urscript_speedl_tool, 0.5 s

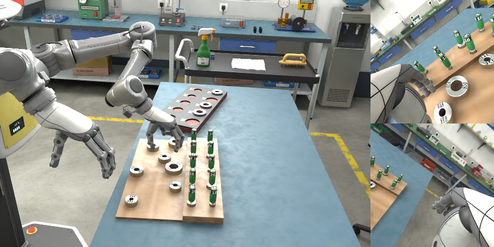R -207 433 637, 0 100 0, 99 0 -15, 104, tips 9 -10 133, 25 112 135, 7 113 135, -11 113 131. L -51 631 1043, 4 100 0, -100 4 3, 65, tips 12 -10 134, 25 -91 135, 7 -92 135, -11 -44 71. Base. Camera 694, 2 46 89, 100 -3 0

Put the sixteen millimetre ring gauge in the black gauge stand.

speedl(in_tool([0.000, 0.000, 0.000, 0.00, 0.00, 0.00]), a=5) # right
rq_move(0) # right
set_thumb([0.000, 0.000, 0.000]) # right
set_index([0.000, 0.000, 0.000]) # right
set_middle([0.000, 0.000, 0.000]) # right
set_ring([0.000, 0.000, 0.000]) # right
speedl(in_tool([0.002, 0.001, 0.060, 0.00, 0.00, 0.00]), a=5) # left
rq_move(171) # left
set_thumb([0.005, -0.027, 0.000]) # left
set_index([0.000, 0.029, 0.000]) # left
set_middle([0.000, 0.028, 0.000]) # left
set_ring([0.000, 0.000, 0.000]) # left
set_base([0.000, 0.000, 0.000])
